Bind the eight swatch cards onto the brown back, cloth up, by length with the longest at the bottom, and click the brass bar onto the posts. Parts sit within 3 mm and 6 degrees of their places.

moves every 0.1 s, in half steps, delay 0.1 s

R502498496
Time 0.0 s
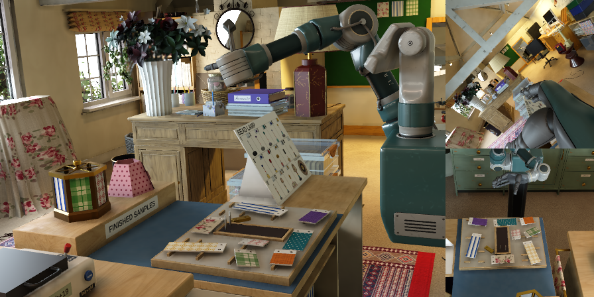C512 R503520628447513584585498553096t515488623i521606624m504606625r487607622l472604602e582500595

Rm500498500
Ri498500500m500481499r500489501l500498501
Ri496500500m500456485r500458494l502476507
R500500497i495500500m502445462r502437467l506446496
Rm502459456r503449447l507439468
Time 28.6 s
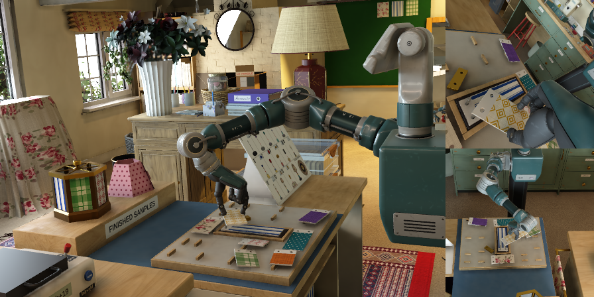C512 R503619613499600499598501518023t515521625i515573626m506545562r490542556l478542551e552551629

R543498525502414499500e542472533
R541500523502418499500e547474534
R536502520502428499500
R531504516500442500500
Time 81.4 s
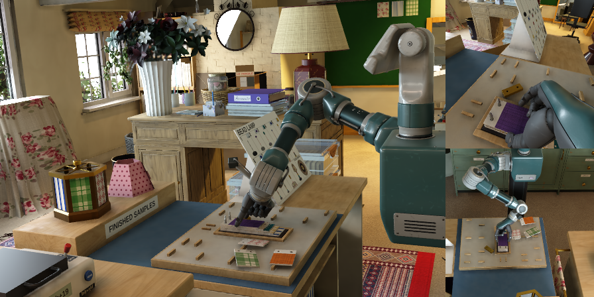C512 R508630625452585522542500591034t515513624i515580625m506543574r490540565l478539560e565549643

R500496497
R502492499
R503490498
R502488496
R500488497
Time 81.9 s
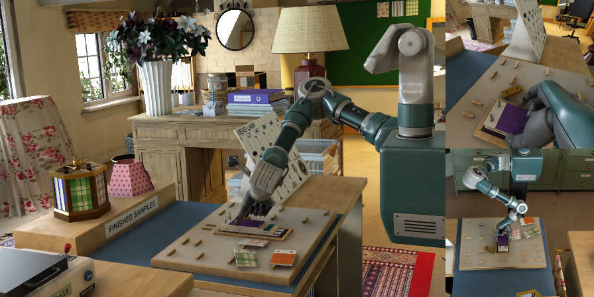C512 R508629625452585522542500591034t515513624i515580625m506543574r490540566l478539560e566548643

hold
hold
hold
R501484494t500502500i500498500
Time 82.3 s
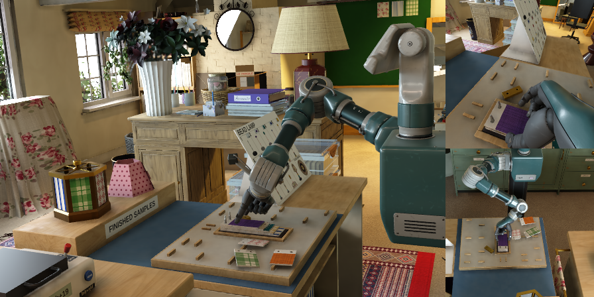C512 R508627625452585522542500591034t515513624i515580625m506543574r490540566l478539560e566547643

R500472487499506498500t501508500i501493500m500500499r500500499l501500499
R500474464496524495500t500502500i500498500m500500501r499500500l501500500
R497482436491542492500t500508499i500492499m500500499r500500499l500500499e444502452
R494490408484558490500t499498500i499502500m500500501r500500501l500500501e430500431
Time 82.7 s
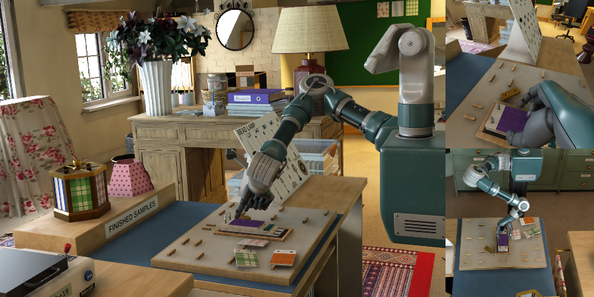C512 R508623623455586524548501588027t516518624i515576625m506543574r490540566l479539559e564546640

R495496394480568491500i500502500l500501500e430498418
R497498387477574493500l501500500e439512426
R499500386476576496500e450526443
R499504389476572499500e460532455
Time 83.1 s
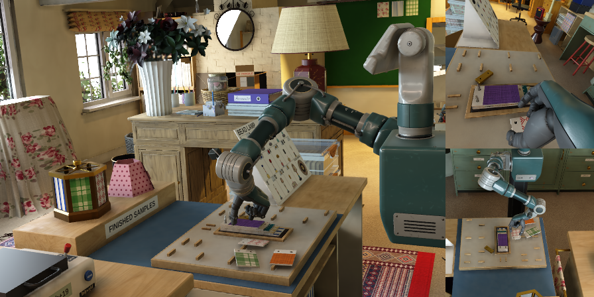C512 R508622601474592529583506555029t515517624i515577625m506543574r490540567l479539560e550546624

R499510396478564502500
R500520413484546502500
R502530435490528503500r500500499
R501530459494512502500
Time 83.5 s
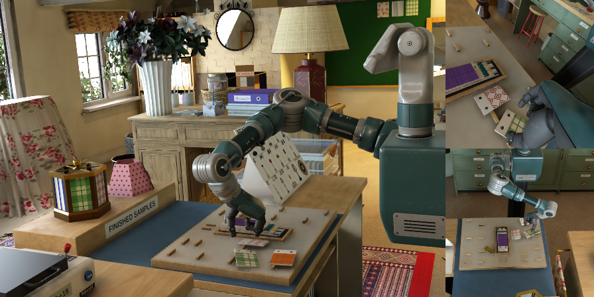C512 R508624580487596524599511512029t515516624i515577625m506543575r490540567l479539560e543553616

R501522476498504501500
R501512489
hold
R502500499
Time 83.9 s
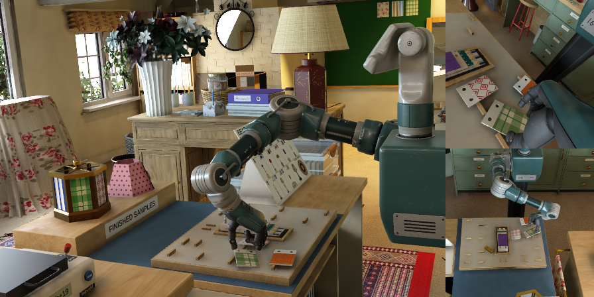C512 R508629574487596523599512506030t515516624i515577625m506543575r490540566l479539559e541556613

hold
R502502499
R502510499498500504500
R503520500499500506500
R503522500499500506500
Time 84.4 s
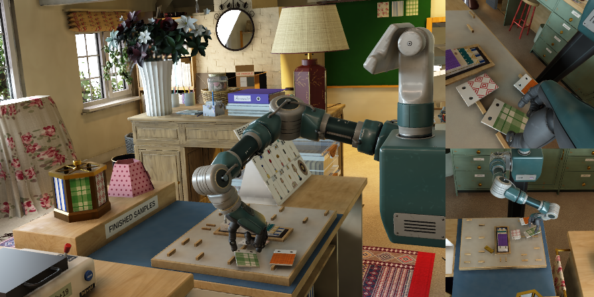C512 R508631574485596522599514506030t515516624i515577625m506543575r490540566l479539559e541556613

R500518500
R502514499
R500514497
hold
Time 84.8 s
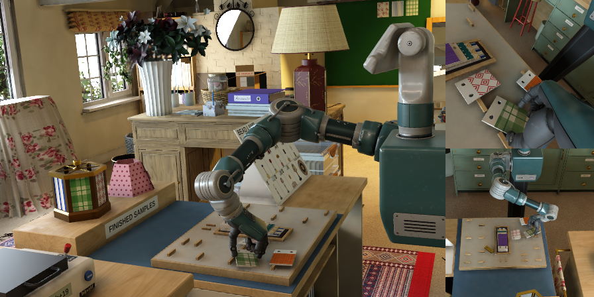C512 R509635574484596522599515506030t515516624i515577625m506543575r490540566l479539559e541558614

R502502499
R502502499
hold
Rt500503500i500498500
Rt500505500i500496500
hold
Rt500505500i500496500
Ri500495500
Rt500505500
Ri500495500
Rt500506500i500495500
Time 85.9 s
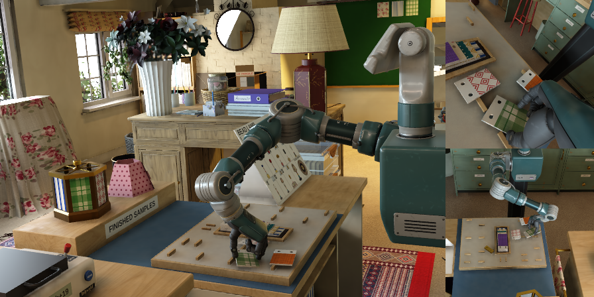C512 R509635574484596522599515506027t515517625i515575626m506543575r490540566l479539559e541559614

Ri500495500
Rt500506500i500494500
Rt500506500i500499500
Rt500506499
Rt500507499
Rt500502499i500497499
Rt500508498i501491498m500500499
Rt500515497i501484497m500500497r500500497l500500498
Rt501520495i502480495l500500497
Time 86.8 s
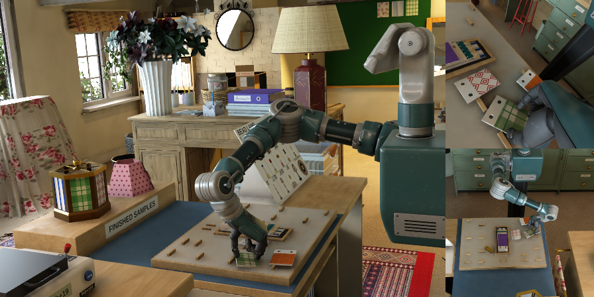C512 R509635574484596522599515506023t516521624i515574625m506543574r490540566l479539559e541558614

Rm500500497r500500497
Rm500500497r500500497l501501497
Rm500500497r500500497
hold
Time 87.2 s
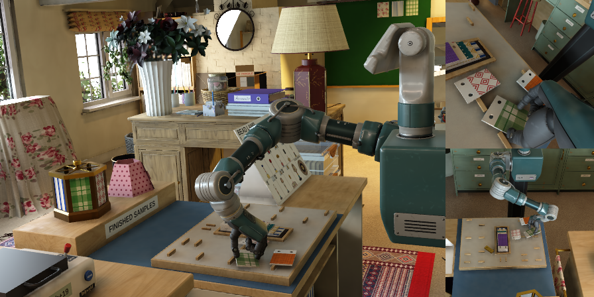C512 R509635574484596522599515506023t516521624i515573625m506543570r490540562l479540556e541558614

Rm500500497r500500497l500500498
hold
hold
R502488499m500500497r500501498l500501498
R500470500
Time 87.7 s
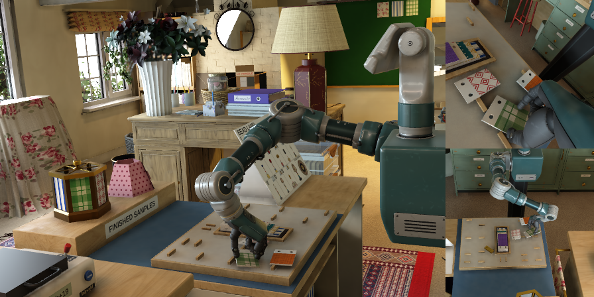C512 R509635574484596522599515506023t516521624i515573625m506543567r490540559l479540553e541559614

R502446506500496500500t501518496i502483496
R505432519500486497500t500512498i501488498m500501498r499501499l500501499
R508442555502464493500t500510498i501490498
R509466592504442492500r499502499
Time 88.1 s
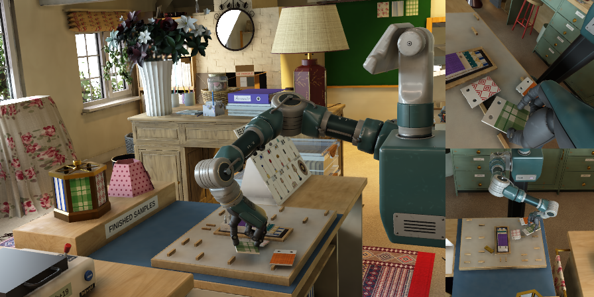C512 R509625576483596521598515510023t515521625i515573625m506544564r490541557l479541551e543553616

R512486615505430491500t500512498i501488498e545466554
R513494620507426489500t501514497i502486497e553456550
R514498617510426490500t501516497i502485497e558462554
R514498611510428490500t501518496i502483496e563478560
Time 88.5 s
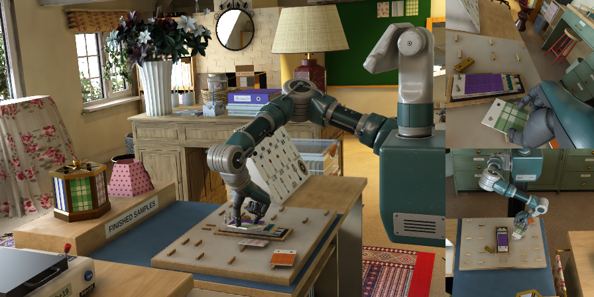C512 R510621598481597515583508555023t515521625i515573625m506545563r490543556l478542551e552545627

R511500598509438493500t501519496i502481496e563486557
R509500579509448495500t501520495i502480495
R505500555506462498500
R503498533504476499500
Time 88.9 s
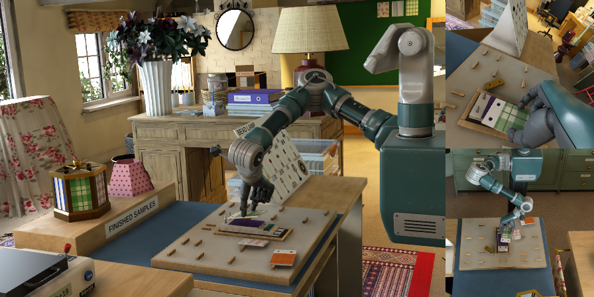C512 R513621620480597512550500587023t515521625i515573626m506545563r490543556l478542551e565542639

R502498516t501518496i502483496
Rt501512498i502488498m500501500
Rt500510498i501490498
R500500497
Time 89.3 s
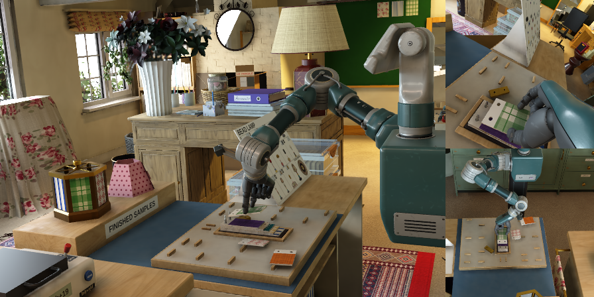C512 R513620625479597511540498591023t515521625i515573626m506545563r490543556l478542551e569541642

R500500497501500502500m500500501
R500500497505498509500
R499498496508498519500
R493500498510500525500
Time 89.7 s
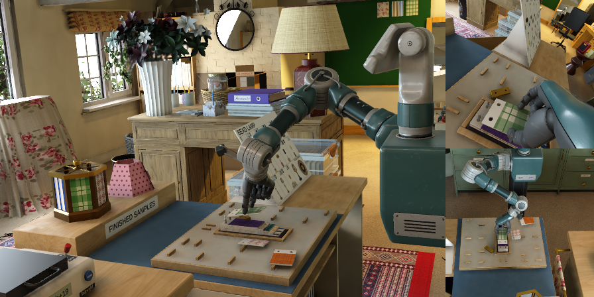C512 R512621625474596513540498592024t515521625i514573626m506545563r490543556l478542551e570541642

R486504501510500525500
R482508504507500515500
R484512505
R490516503
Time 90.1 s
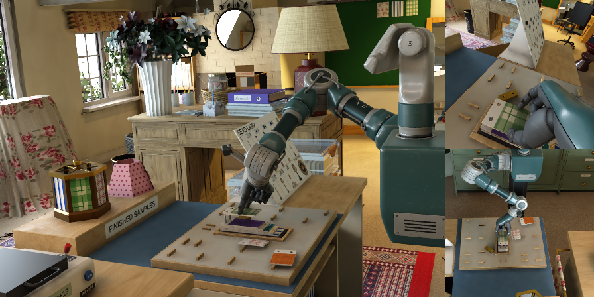C512 R509622626461590518540499592024t515521625i514573626m506545564r490543556l478542551e569542642

R497516500
hold
R500502497
hold
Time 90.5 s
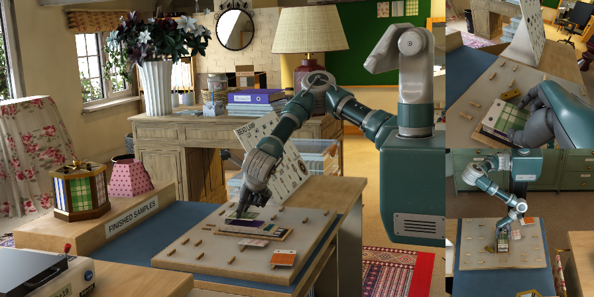C512 R508624626461590518540499592024t515521625i514573626m506545564r490543556l478542551e568544642

hold
R502500499
R502504499
R502508499
R500510497
R500510497
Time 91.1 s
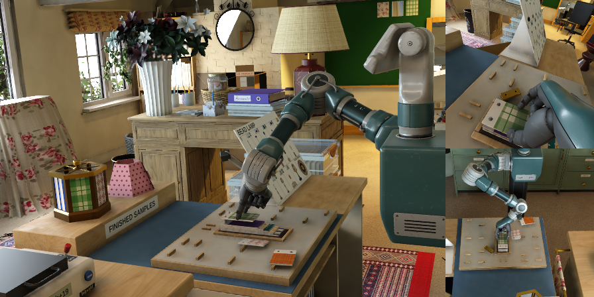C512 R508625626461590518540499592024t515521625i514573626m506545564r490543556l478542551e567544642

R500510497
R502510496
R502510496
R502508499
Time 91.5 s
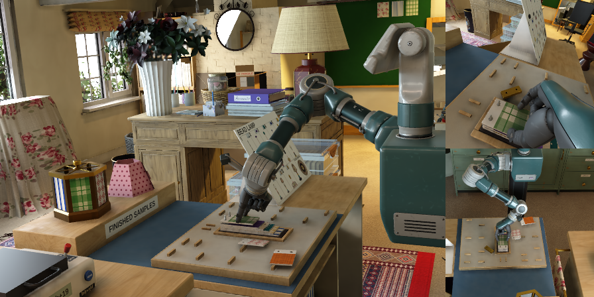C512 R508628626461590518540499592024t515521625i514573626m506545564r490543556l478542551e566546642

hold
R500498497
hold
hold
hold
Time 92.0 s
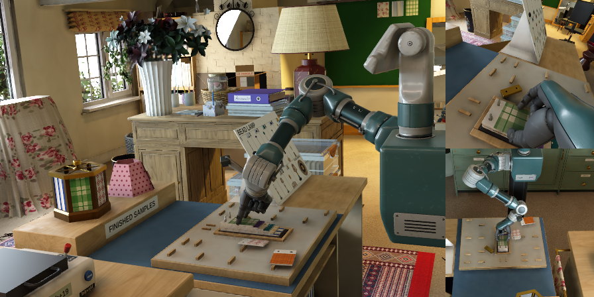C512 R508629626461590518540499592024t515520625i514573625m506545564r490543556l478542551e566546642

hold
hold
R500498497
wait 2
Rt501509499i502492499m500499501r500500501l500500501
R500498497t500503499i501497499m500499505r500500503l501498502
Rt500496500i501504500m500500506r501497505l501498505
Rt500493500i500506500m500500506r500499505l501498507
Rt500493500i500506500m500500506r500499503
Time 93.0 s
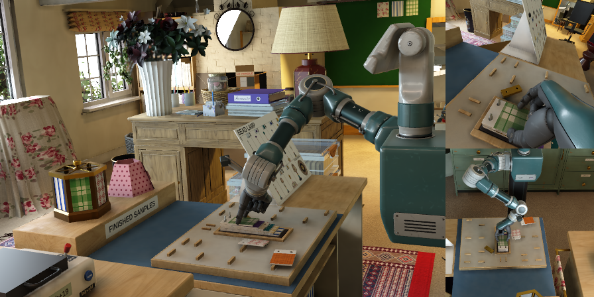C512 R508629626461590518540499592024t515520624i515574625m506544568r490542559l479540553e566546642

Rt500496500m500499505r500500502
Ri500501500r500500502l500500502
Rr500500502
Rr500500502
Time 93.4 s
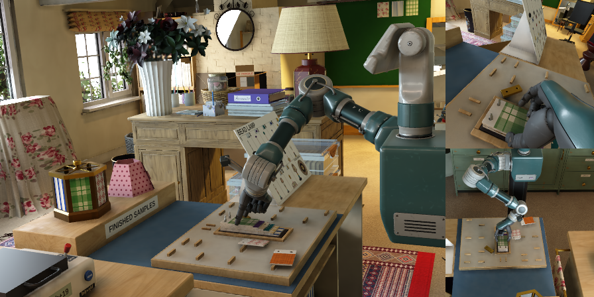C512 R508629626461590518540499592033t515514624i515580625m506544574r490541564l479539559e566546642

R502498499r500500502
R502496499
hold
R502496496r500499501
hold
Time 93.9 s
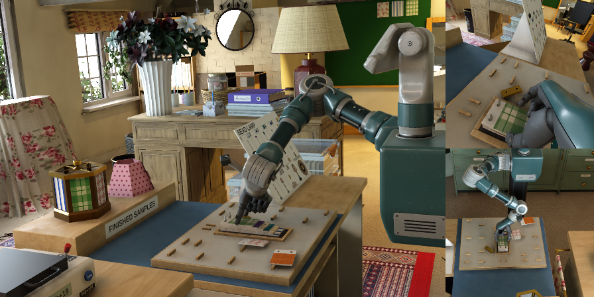C512 R508628626461590518540499592033t515514624i515580625m506544574r490541566l479539560e566546642

R500498497
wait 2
R502484493500502500500t500502500i500498500
R506472485500510500500t500508499i500492499m500500498r500501498l500500499
R516472456498530497500t500503500i500497500m500500499r500500499e472486468
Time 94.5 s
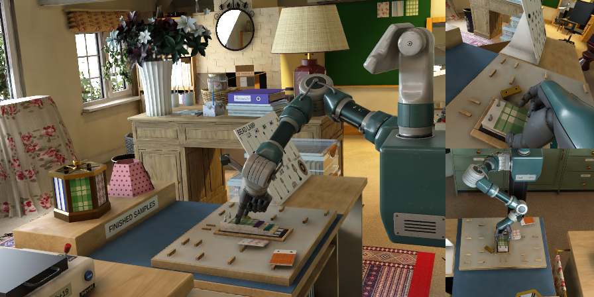C512 R508627626461590518541499591032t515514624i515579625m506544574r490540566l479539560e566545642

R526484426495554494500t500499500i500501500m500500501l501500500
R531492401494572492500t500497500m500500501r500500501l500500501e432504434
R537498389491584492500e435500424
R542498382489590493500e445506434
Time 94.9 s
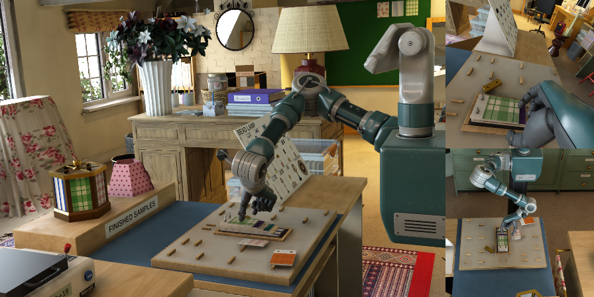C512 R513623613473592527570499572029t515516624i515577625m506543574r490540566l479539559e557544632

R544498381489592496500e460518455
R543502384488590497500e473524476
R543504390486586498500e483532495
R537512405490570500500
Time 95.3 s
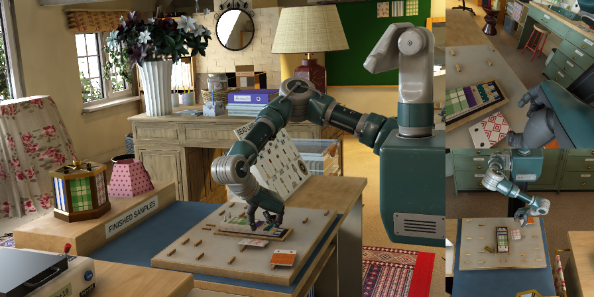C512 R523623589495595531599500515030t515516624i515578625m506544574r490540566l478539560e548546621

R530522422493550501500
R522526444494528499500
R514522466496512501500
R506514485
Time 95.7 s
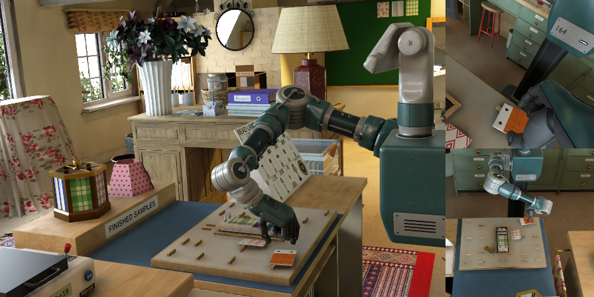C512 R530627572506597525597500477030t515516624i515578625m506544574r490540566l478539560e546551621

hold
hold
hold
hold
R502508499
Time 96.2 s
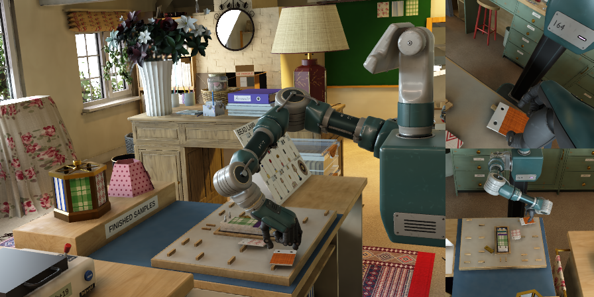C512 R531629571506597524597500475030t515516624i515578625m506544574r490540566l478539560e546552621

R504516499
R503520500497498500500
R502516499
R502514499500500500500
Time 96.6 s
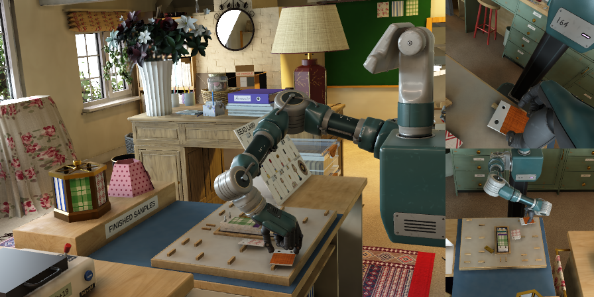C512 R531632571506597523597499476030t515516624i515578625m506544574r490540566l478539560e545554621

R502514499
R500508497
R500502497
hold
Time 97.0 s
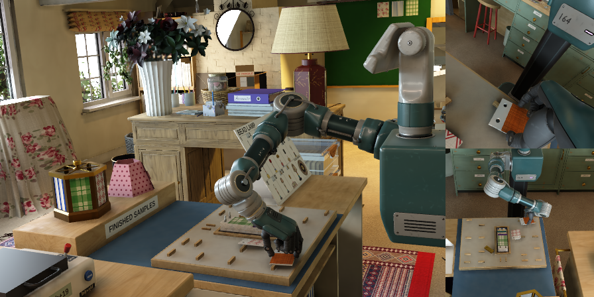C512 R531634571506597523597500476030t515516624i515578625m506544574r490540566l478539560e545555621

Ri500499500
Rt500503500i499500500
Rt500505500
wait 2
Rt500504500i501499500
Rt499503500
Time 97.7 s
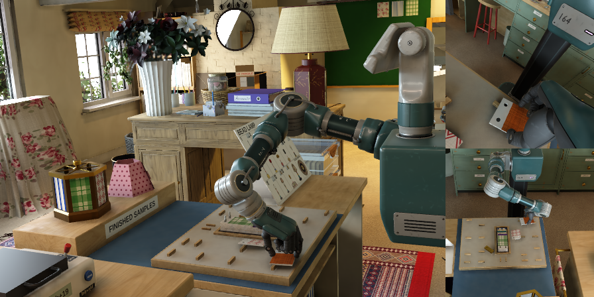C512 R531634571506597523597500476027t516519624i514579625m506544574r490540566l478539560e545555621

Rt499503500
Rt499503500
Rt499504500
hold
Rt499500500
Rt500505499i501493499m500500499r500500499l501500499
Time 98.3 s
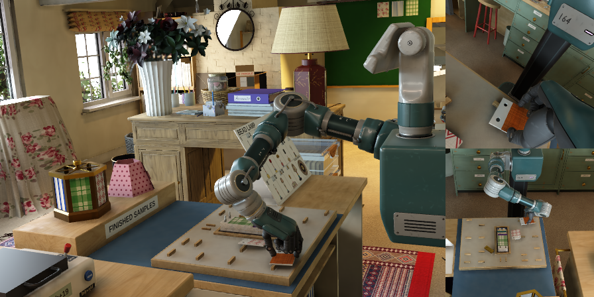C512 R531634571506597523597500476025t516521625i515579625m506544574r490540566l478539560e545555621

Rt500507499m500500497r500500497l501500497
Ri501492500
Rt500508499i500494500m500500497r500500497l500500497
Rt500509498i500493499m500500497r500500497
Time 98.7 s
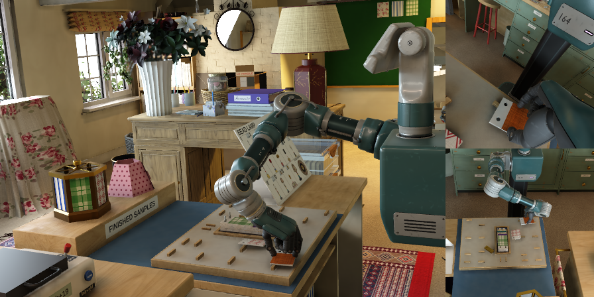C512 R531634571506597523597500476022t516522624i516575625m506544572r490540564l479539557e545555621

R502504499t500510498i500492499m500500497l500501498
Rt500511497i501491498m500500497r500501498l500501498
Rt500512497i501489498m500500497r500501498l500501498
Rt500513497i501488498m500500497r500501498l500501498
Rt500515497i501487498r500501498l500501498
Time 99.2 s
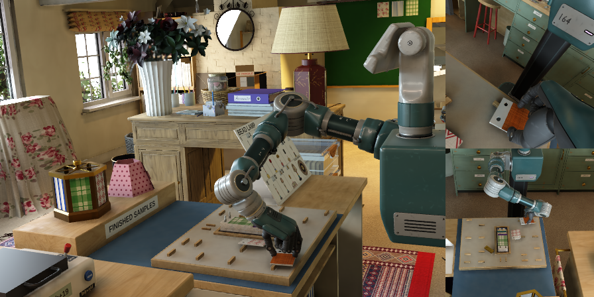C512 R531634571506597523597500476022t516522624i516575625m506544567r490541560l478540554e545555621

R503502498t500516497i501486498m500501498r500501498l500501498
R503490498
R502474499t501516496i501485497m500501498r499501498l500500499
R498452504500496500500t501513497i501487498l500500499
R494440515500486500500t501507499i501492499r499501498
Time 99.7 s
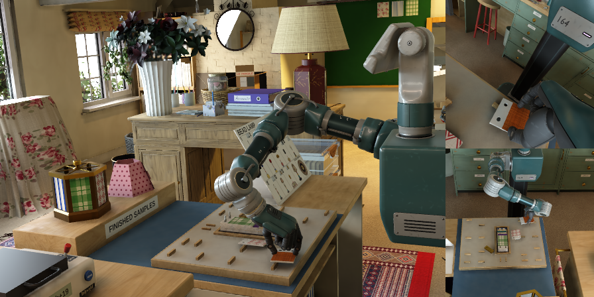C512 R531631571506597523597500476022t515523624i515576626m506545564r490542557l478541552e545554621

R483448546500464500500t500506499i500494499
R472466578500442500500
R467484597500428500500e519488521
R465496604502422499500t501509498i501492499e524468514
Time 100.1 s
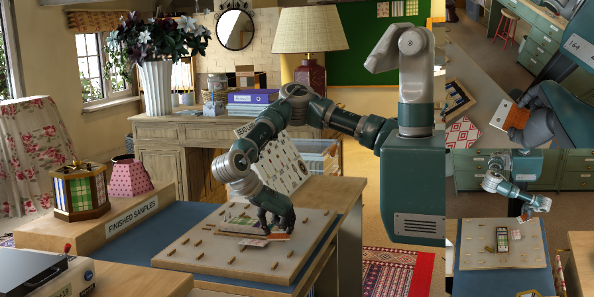C512 R527621581500597523600500500022t515523624i515576625m506545563r489543556l478542551e549549624

R464500605503420500500t501510497i502490498e531466519
R462498604503420500500t501512497i502488498e537480534
R464498605502422499500t501514497i501486498e544490546
R465498601502426499500t501516496i501485497
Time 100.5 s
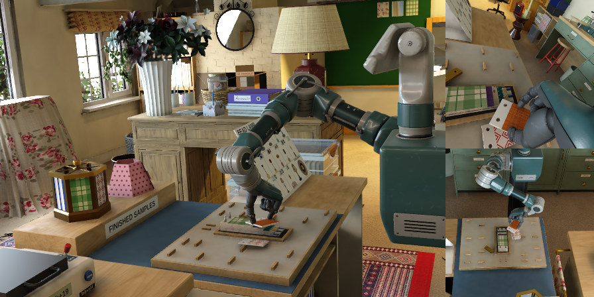C512 R519621603488597519584500555022t515523624i516576625m506545563r489543556l478542551e555543629

R470500585503436500500
R475500568503448500500
R482500548501462502500m500500499
R490500529501476502500
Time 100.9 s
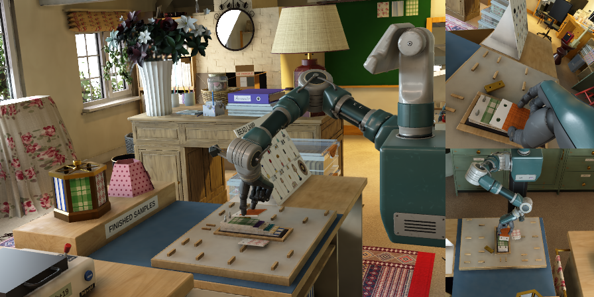C512 R511620622481597512550499587022t515523624i516576626m506545563r489543556l478542551e565542639

R496498514503488500500t501513497i501487497
Rt500507499i500492499
R500500497t500506499i500494499
Rm500500501
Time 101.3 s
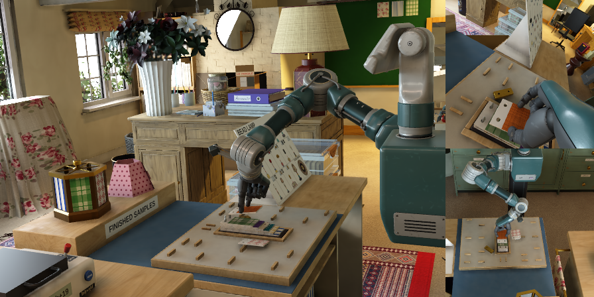C512 R510620626480597510540499592022t515523624i515576625m506545562r489543556l478542551e568542642

hold
Rr500500501
R500498497501500504500
R499498496503498513500
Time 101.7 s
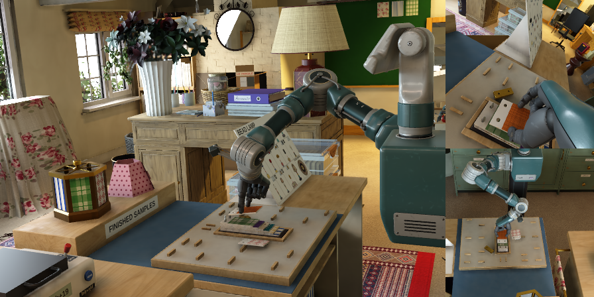C512 R510621626479597511540498592023t515523624i515576625m506545563r489543556l478542551e568542642

R493498498506498521500
R484502502509498521500
R478508505507500515500
R481512505503500508500
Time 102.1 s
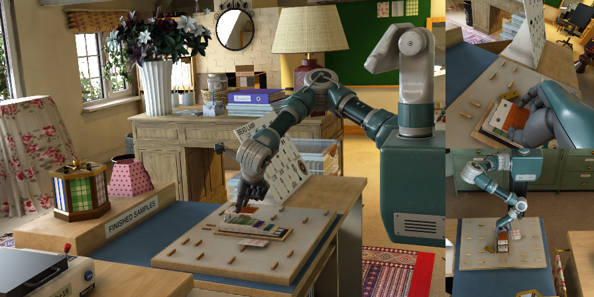C512 R507621626466593514539500592023t515523624i515576625m506545563r490543557l478542551e569542643

R487512503
R496514501
R499512498
hold
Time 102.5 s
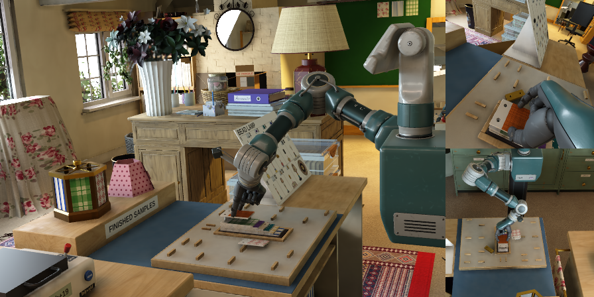C512 R504624627465592515539500592023t515523624i515576625m506545563r490543557l478542551e567544642

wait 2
R503500498
R503504498
R500508497
R500508497
